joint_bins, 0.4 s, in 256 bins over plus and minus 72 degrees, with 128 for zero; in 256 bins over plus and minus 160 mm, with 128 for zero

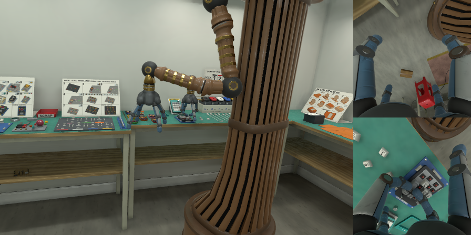R joints 14 6 -39 88 4 -93 -45, 543 -61 813, 0 1 -100, 34 94 1, 8, tips 0 -13 163, 131 0 170, 0 14 163, -126 0 172. L joints 11 -25 41 123 17 -104 45, 199 539 915, 0 0 -100, 0 -100 0, 195, tips 0 110 179, 110 0 179, 0 -110 179, -110 0 179. Torso joints 581. Base. Camera -855 1211 1276, 75 -62 -25, -62 -78 7

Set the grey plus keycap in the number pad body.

128 128 128 129 128 128 128 13 128 125 130 126 128 130 128 134 131 128 128 128 128 128 128 128 128 128 128 255 128 128 128 128 128 128 128 128 128 128 128 128 128 128 128 128
